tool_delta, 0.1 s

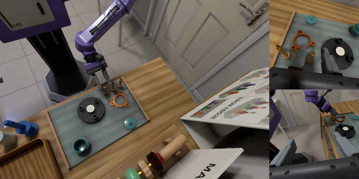R -455 518 283, 81 40 44, 50 -5 -87, 94. L -71 654 310, 41 65 -64, -84 0 -54, 38. Camera 781, 11 91 40, 99 -12 0

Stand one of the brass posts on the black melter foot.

R500500500 L474500527501500499500
